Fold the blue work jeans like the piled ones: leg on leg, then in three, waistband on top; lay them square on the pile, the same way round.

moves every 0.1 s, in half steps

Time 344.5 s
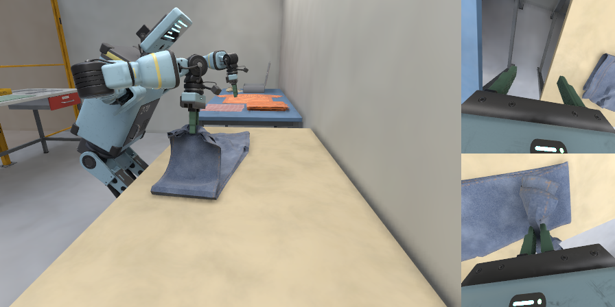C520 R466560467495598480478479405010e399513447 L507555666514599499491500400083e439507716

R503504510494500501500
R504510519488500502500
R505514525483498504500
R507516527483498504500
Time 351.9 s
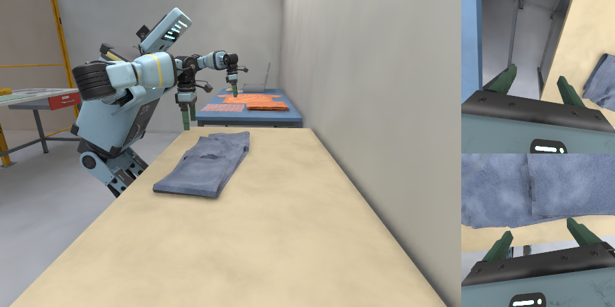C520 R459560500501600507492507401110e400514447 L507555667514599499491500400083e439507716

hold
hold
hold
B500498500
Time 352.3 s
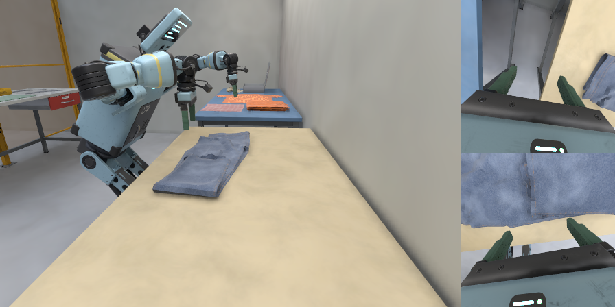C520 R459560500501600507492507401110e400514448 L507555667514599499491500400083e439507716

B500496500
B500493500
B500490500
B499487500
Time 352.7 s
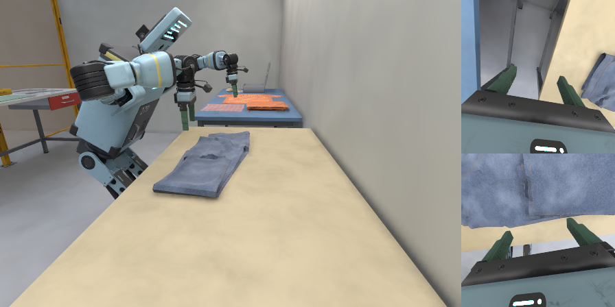C520 R459560497501600507492507401110e400514445 L507555664514599499491500400083e439507713

R498500498 B499484500
B499481500
B500479500
B500477500
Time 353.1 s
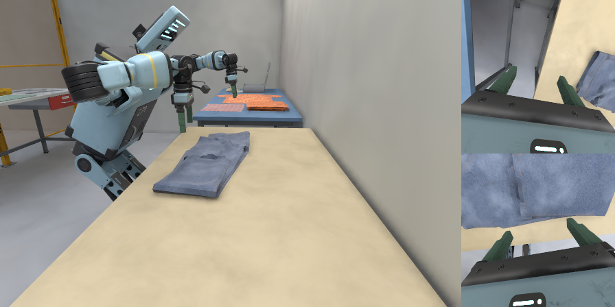C520 R457560489501600507492507401110e399514437 L506555656514599499491500400083e438507706

B499474500
B499472500
B499470501
B499468501
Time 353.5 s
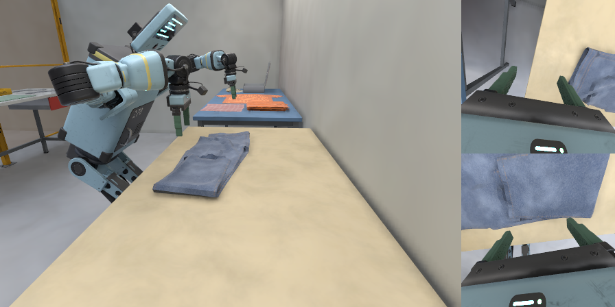C520 R456560479501600507492507401110e397514425 L505555646514599499491500400083e436507694

B499466500
B499465500
B499464500
B498463500
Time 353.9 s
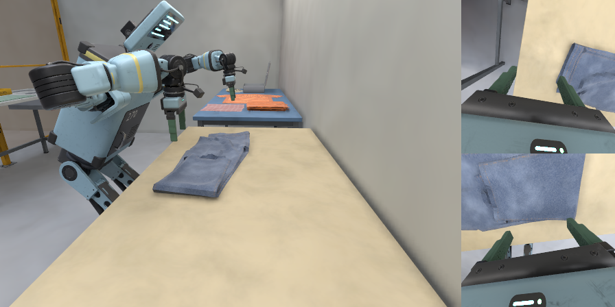C520 R455560462501600507492507401110e396514410 L503555629514599499491500400083e435507679

B498462500
R500500500 B499461500
B499460500
B499460500
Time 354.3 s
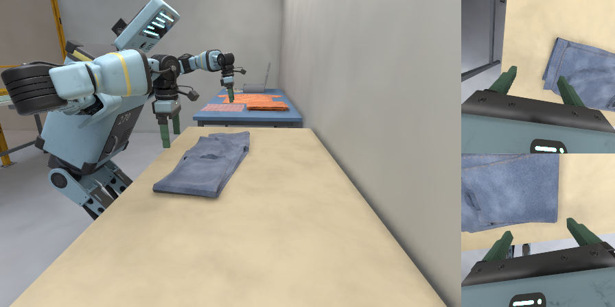C520 R453560446501600507492507401110e394514393 L501555613514599499491500400083e433507662

B499460501
B499460501
B498460500
B498461500
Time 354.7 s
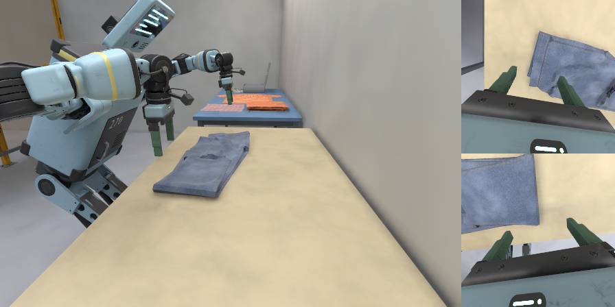C520 R451560429501600507492507401110e392514376 L499555596514599499492500400083e430507645

B499462500
B499464500
B499465500
B499466500
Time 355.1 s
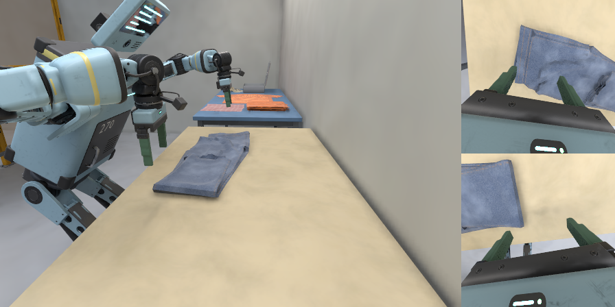C520 R449560413501600507492507401110e390514360 L497555580514599499492500400083e428507629

B499467500
B499469500
B499471501
B499474501
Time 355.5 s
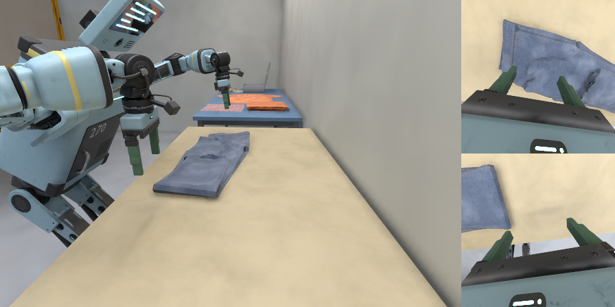C520 R447560401501600507492507401110e389514347 L495555568514599499492500400083e427507616

B499476500
B499478500
B500481500
B500484500
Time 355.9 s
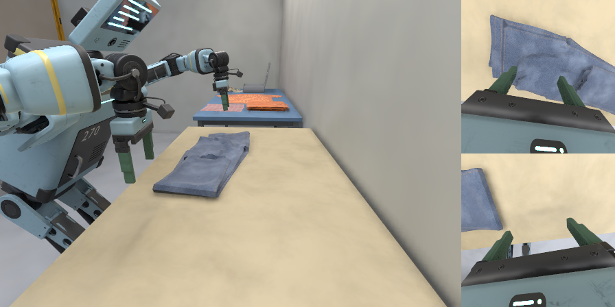C520 R446560390501600507492507401110e388514337 L494555557514599499492500400083e426507606

B500486500
B499489500
B499492500
B500495500
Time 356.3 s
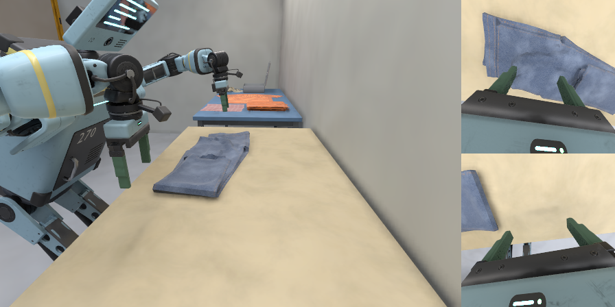C520 R446560385501600507492507401110e387514332 L493555552514599499492500400083e425507601

hold
hold
hold
hold
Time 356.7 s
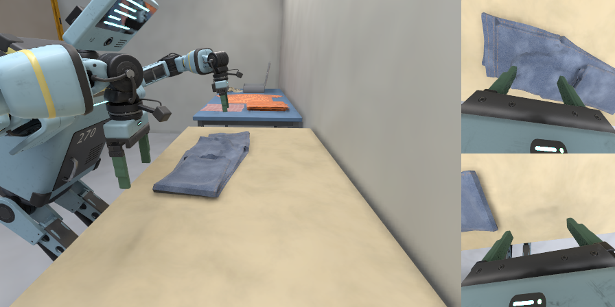C520 R446560385501600507492507401110e387514332 L493555552514599499492500400083e425507601

hold
hold
hold
L501510524500500502497
L504520551
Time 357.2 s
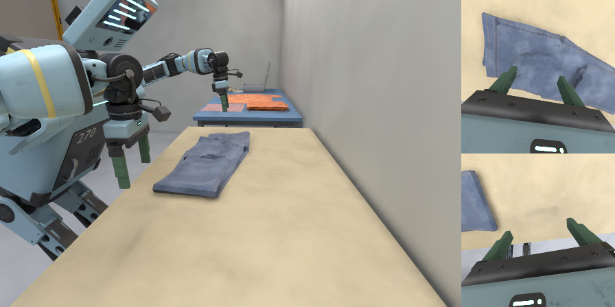C520 R446560384501600507492507401110e387514332 L493555552514599499491500400083e424507602

L506528567498498504497
L507532571498498504494
L507536575499498506500
L506540577499498506497
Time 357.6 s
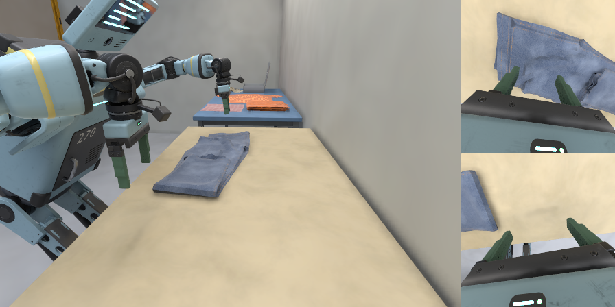C520 R446560384501600507492507401110e387514332 L495562569510599498493499400074e420511606

L507542575499498506500e488524513
L507546573499498506496e493524509
L506546563499498506500e497522506
L505546553499498506497
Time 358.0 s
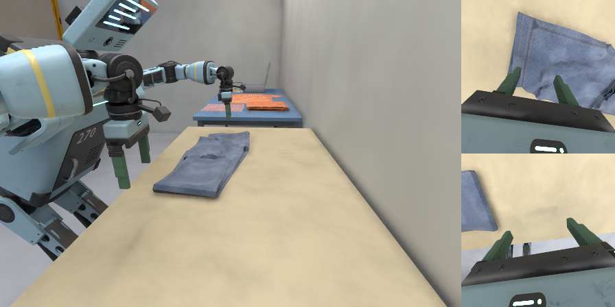C520 R446560384501600507492507401110e387514332 L497572584506600497494497400067e419516608

L505546543500498504500
L504548533500498504500
L503546527500498504500
L503542521500498504497
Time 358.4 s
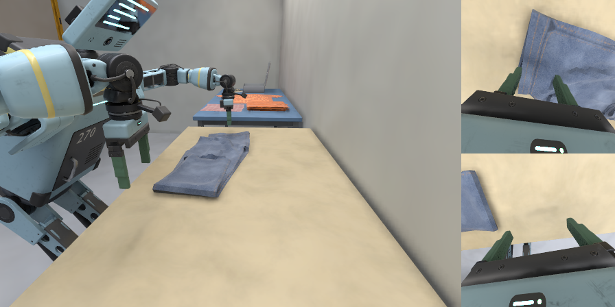C520 R446560384501600507492507401110e387514332 L497582592502600496496496400064e420519607

L502540516
L501538512498498502500
L501534508
L501526504500500502500
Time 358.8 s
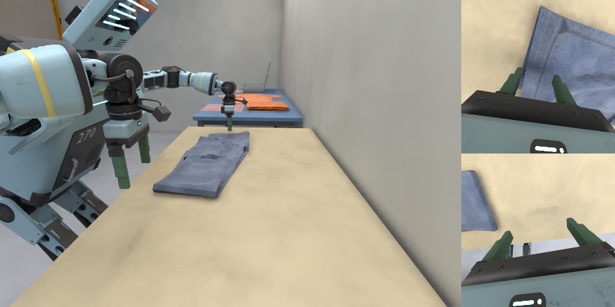C520 R446560384501600507492507401110e387514332 L498590594500600495497495400061e421521607

L500514502
L500504500
hold
hold
L503508494
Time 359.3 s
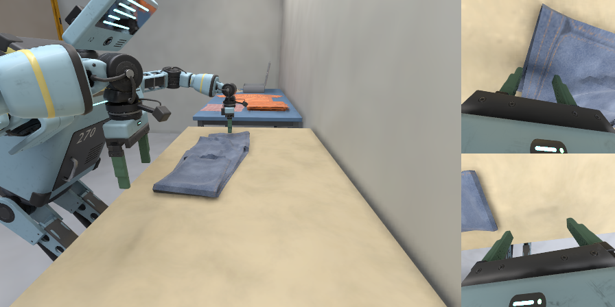C520 R446560384501600507492507401110e387514332 L498592595500600495497495400061e422522606

L503516490500502500500
L503520490
L501518494500502500500
L500516496500504500500
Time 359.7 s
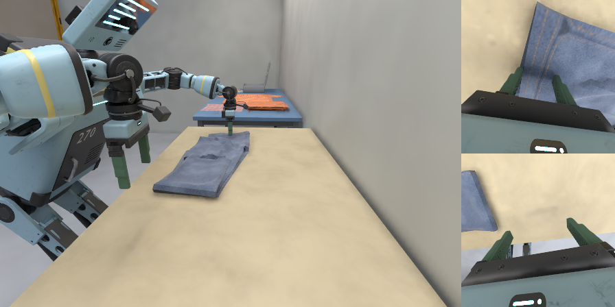C520 R446560384501600507492507401110e387514332 L498596593500600495496495400061e423523605

L502514496
L502514496
L500512498498502500497
L500510500
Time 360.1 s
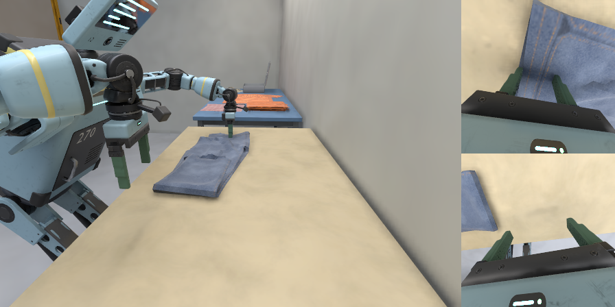C520 R446560384501600507492507401110e387514332 L499598592500600495494495400058e424523605

L500510500500500500490
hold
L499510496498500500495
hold
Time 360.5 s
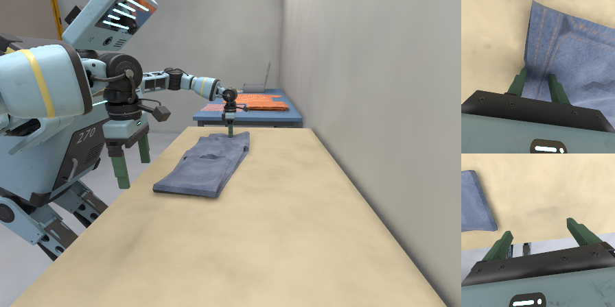C520 R446560384501600507492507401110e387514332 L499599592500600495494495400044e424523605

L499510494498500502492
L499510492500500502500
L497510490500500500492
L497510490
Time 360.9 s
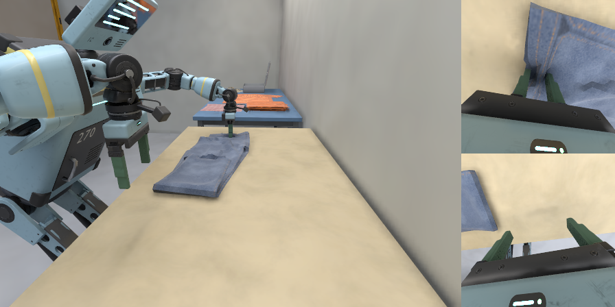C520 R446560384501600507492507401110e387514332 L499599591500600495494495400031e424523605

L497510492498500502492
L497510492e500510500
L499510490500500502492
L497510490
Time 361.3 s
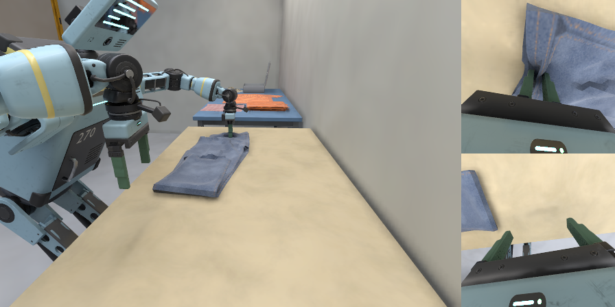C520 R446560384501600507492507401110e387514332 L498599589500600495494495400018e424524605

L497510492500500500493
L497510492
L499510494498500502495
L499510494
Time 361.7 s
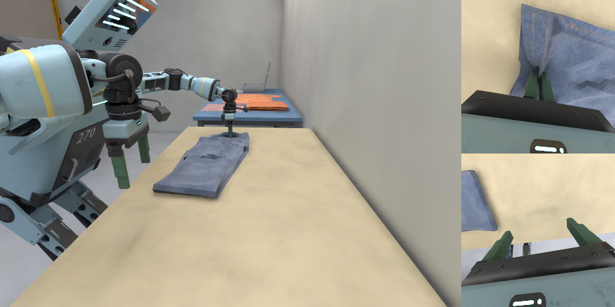C520 R445560384501600507492507401110e387514332 L498599587500600495494495400006e424524605

L499510496
hold
hold
hold
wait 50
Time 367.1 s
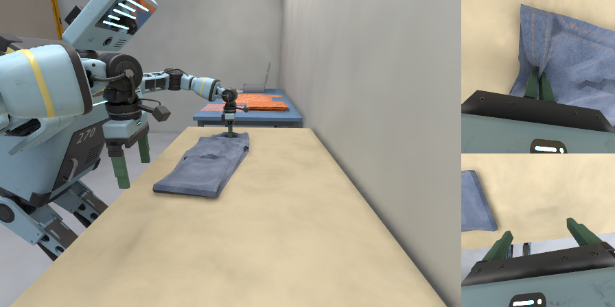C520 R445560384501600507492507401110e387514332 L498599587500600494494494400006e425524605

L499500496502500500500
L497492492504500500500
L498482488504500500500
L498472488504502500500
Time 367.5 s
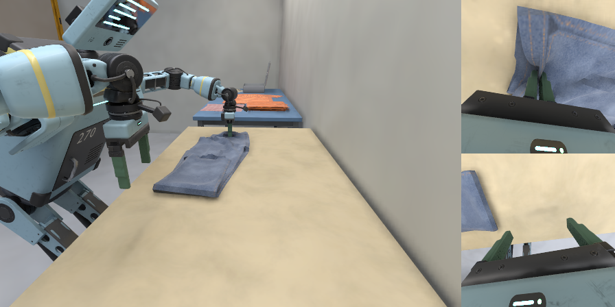C520 R446560384501600507492507401110e387514332 L498596585500600497494497400006e424523605

L499466488504502499500
L498464486506500499500
L498464486506500501500
L498464486506502501500
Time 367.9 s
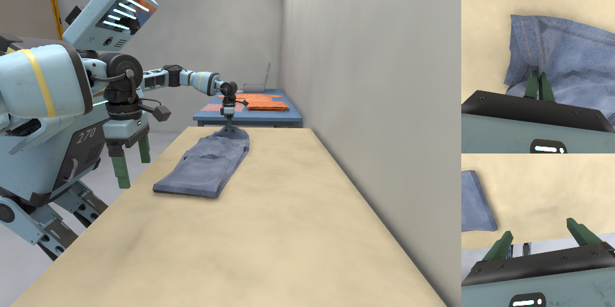C520 R446560384501600507492507401110e387514332 L497588582500600501493501400006e424519605

L499466488
L497470490504500500500
L499474490504500500500
L499478492504500500500
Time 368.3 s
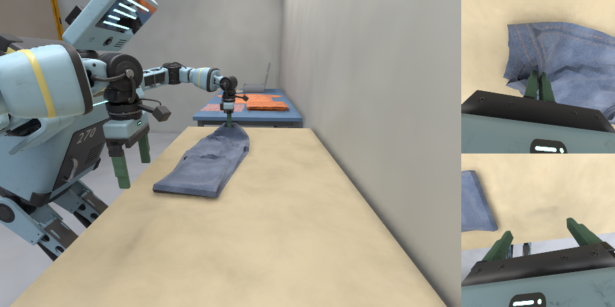C520 R446560384501600507492507401110e387514332 L497582580500600504492504400006e424516604

L499486494
hold
L500500500
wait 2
L500502502
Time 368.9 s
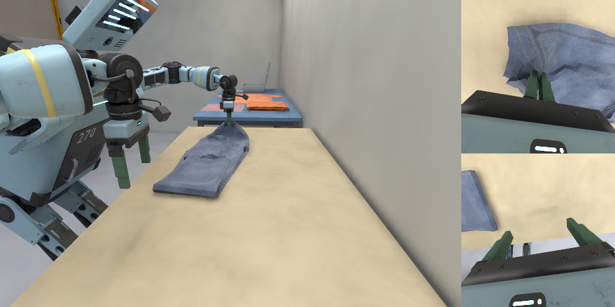C520 R446560384501600507492507401110e387514332 L497581580500600505492505400006e424516604

L501516508e498514504
L502532516496500500500
L502538520
L504534519496500500500
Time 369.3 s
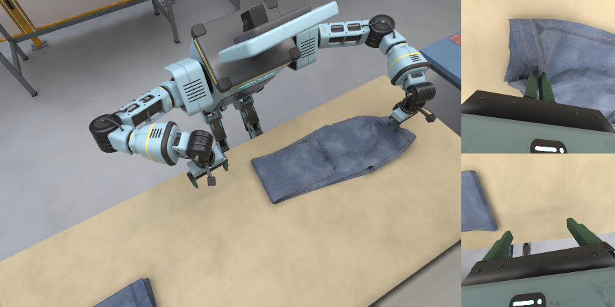C559 R475723360506600503413507450110e398677378 L668750429502600501413503450006e644682502

L513530506496500504490
L513530506
L513526506497500503500
L510522506499502504500
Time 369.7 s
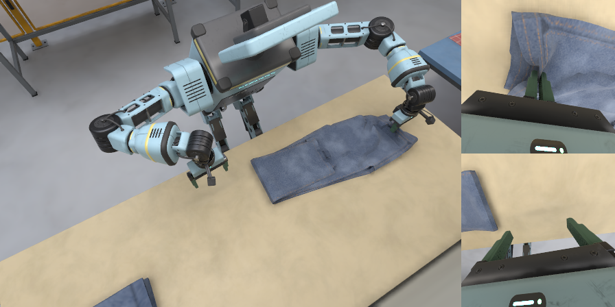C559 R475723360506600503413507450110e398677379 L671756431499600499413499450005e644684502

L509520505498500506500
L507518504496500504500
L507514504497500503500
L506510502499500501508
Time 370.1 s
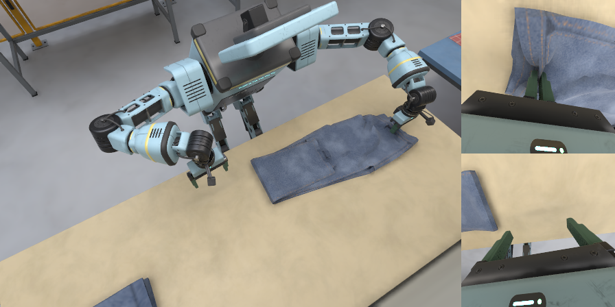C559 R475723360506600503413507450110e398677379 L672760431496600497413495450005e644686502

L504506501
L503504503500500500514
L507502504500500500511
L512500508500500500511
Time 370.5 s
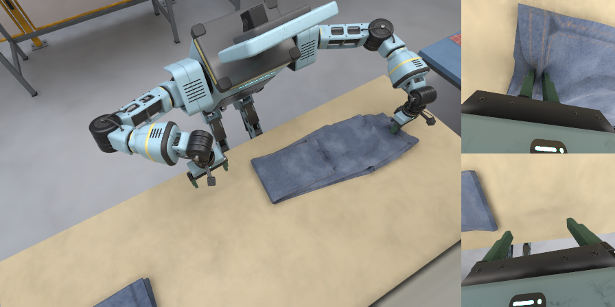C559 R475723360506600503413507450110e398677379 L674760432496600497413495450019e644686502

L513500509
L513500506500500500518e499508504
L509500502500502500500e500530506
L509502502e501548508
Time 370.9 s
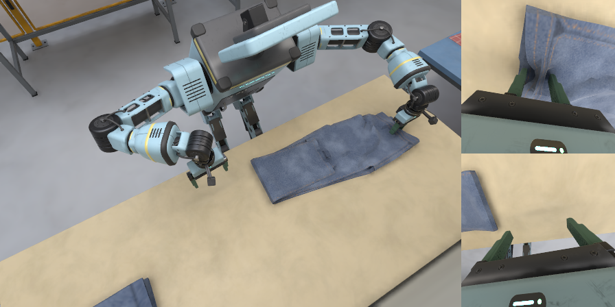C559 R475723360506600503413507450110e398677379 L676760433496600497413495451044e645689503

L513500512500498500514e501550511
L513498512e499534510
L509496508501498499504
L503496503501500499500
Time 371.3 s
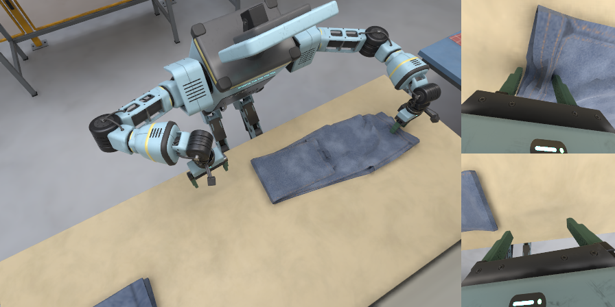C559 R475723360506600503413507450110e398677379 L678760435496600497414495450061e644696505

L501492499501502499500
L497486497503502497500
L494478495501500496504e503482497
L490472494501500496500e500474503
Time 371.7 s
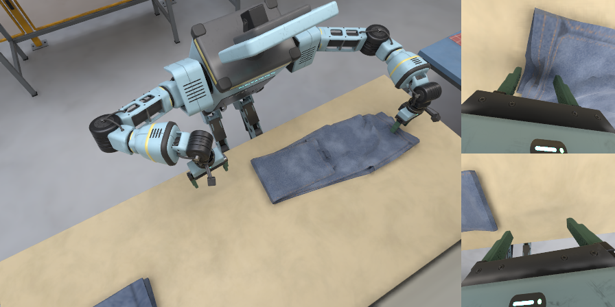C559 R475723360506600503413507450110e398677379 L677757434498600499413497451065e644694505

L488470495503500497500e500476500
L493482496503500497500e501486496
hold
hold
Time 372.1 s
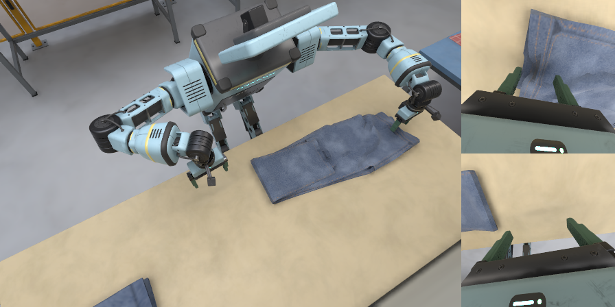C559 R475723360506600503413507450110e398677378 L676753434500600500413500451065e645691505

hold
L488502492
L475506486e500486494
L474510485
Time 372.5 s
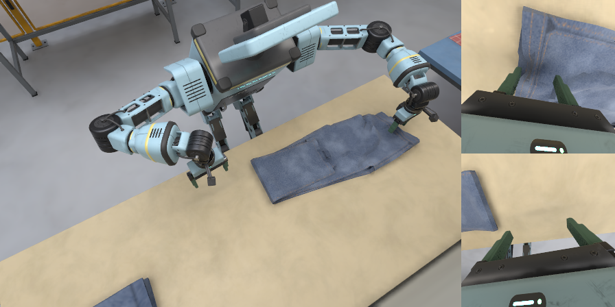C559 R475723360506600503413507450110e398677379 L673754432500600500413500451065e645690504

L478512486
L484516491
L490516494499500501500e501494493
L494520498e501494493
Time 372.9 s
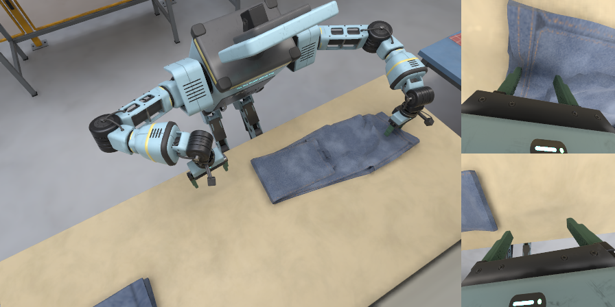C559 R475723360506600503413507450110e398677379 L670757430500600500413500450065e645689503

L496522496e500494494
L497522497
L499518499
L500516500
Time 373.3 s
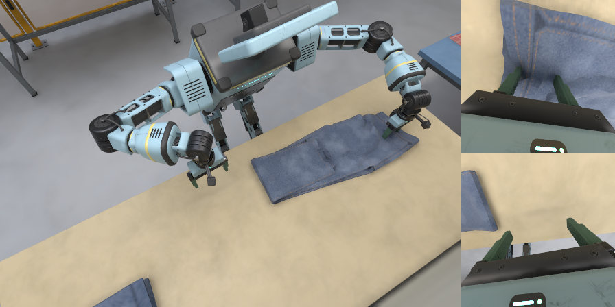C559 R475723360506600503413507450110e398677379 L669761430500600500413500450065e644688502

L500512500e501496493
Le500494497
L500508500500500500490
L500508500500500500490
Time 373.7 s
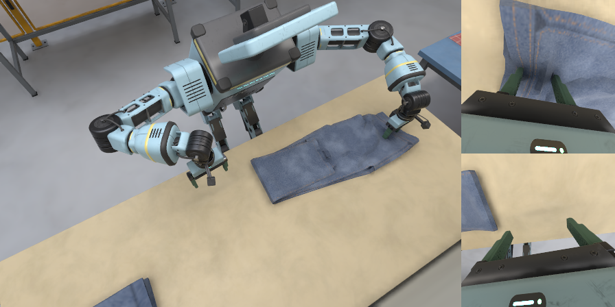C559 R475723360506600503413507450110e398677378 L669762429501600500413500450056e644687501

L499508501501500501490
L499508501500500503503
hold
hold
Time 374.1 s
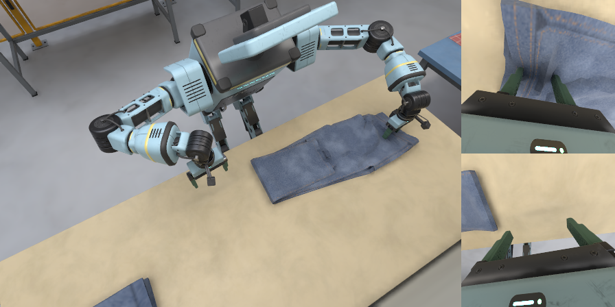C559 R474723360506600503413507450110e398677378 L669762429500600500413500450058e644687501

L499508501500500500492
hold
L497508500499500501492
L496508499
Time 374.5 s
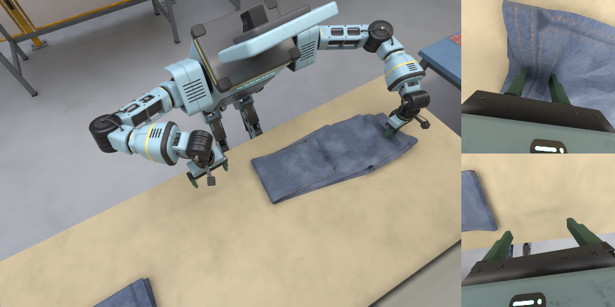C559 R475723360506600503413507450110e398677378 L669762429501600499413500450045e644687501

L494508498501500501494
L494508498
L494508498500500503493
L493508496
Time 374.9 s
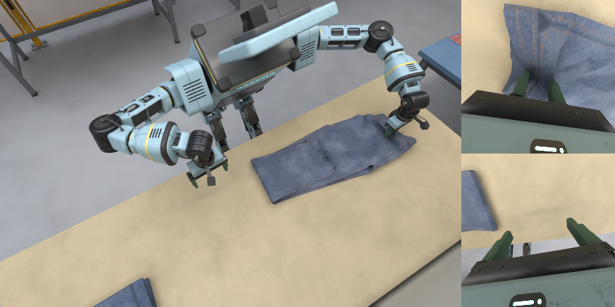C559 R475723360506600503413507450110e398677378 L668762429500600500413500450033e644687501

L493508496499500501493
L490508496
L491508498500500500493
L493508496
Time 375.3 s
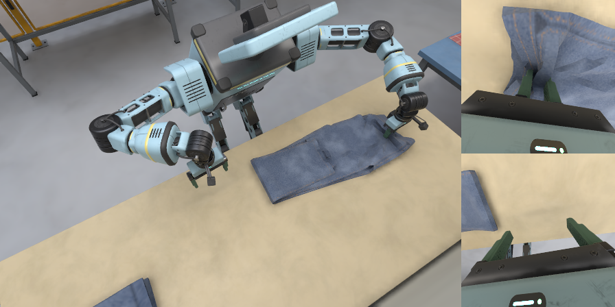C559 R475723360506600503413507450110e398677378 L666762428500600499413500450022e644687500

L494508498501500501492
L493508496
L494510498500500503492
L493510499
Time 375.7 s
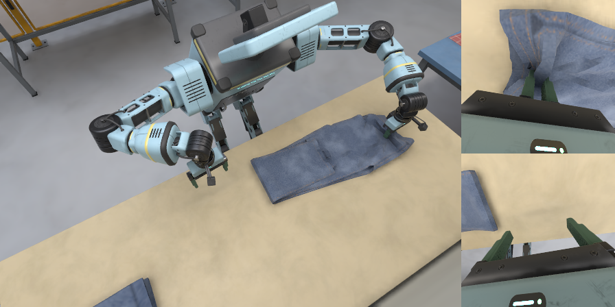C559 R475723360506600503413507450110e398677378 L665761427500600500413500450013e644687500

L493510499500500500493
hold
L496510499501502501494
hold
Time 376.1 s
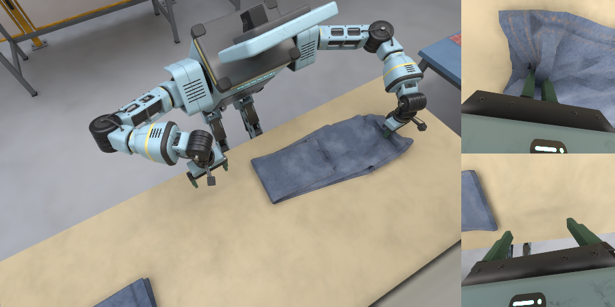C559 R475723360506600503413507450110e398677378 L664761427501600500413500450013e644687500

hold
hold
L497510500499500501500
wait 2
L497498500501500501500
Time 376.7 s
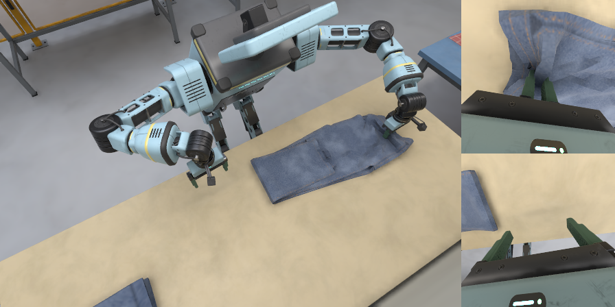C559 R475723360506600503413507450110e398677378 L664761427501600499413500450013e644687500

L496484499503500500500
L491470498503500497500
L490460496
L490452496503500497500
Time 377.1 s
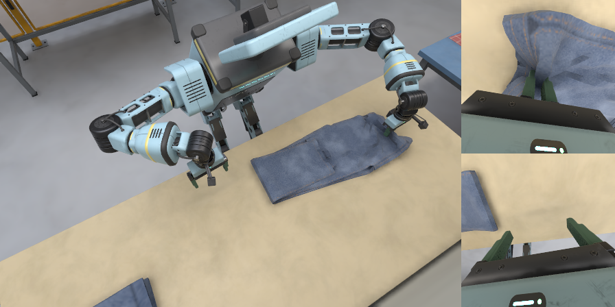C559 R475723360506600503413507450110e398677378 L663756426502600501413502450012e644684500

L488450495504500496500
L485450492502500494500
L483450493502500494500e498484496
L481450491505500494500e497484495
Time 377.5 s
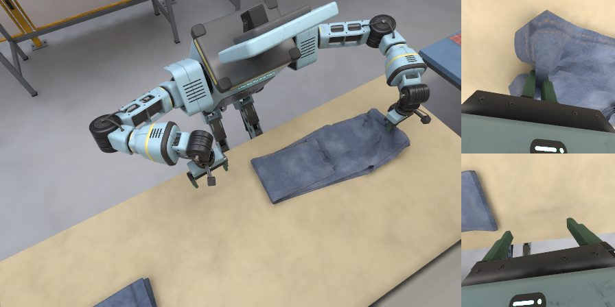C559 R475723360506600503413507450110e398677379 L660745425506600503414506450012e644680500

L480452490507502493500e496482486
L478454489506502490500
L475456489505502491500
L474460487505502491500
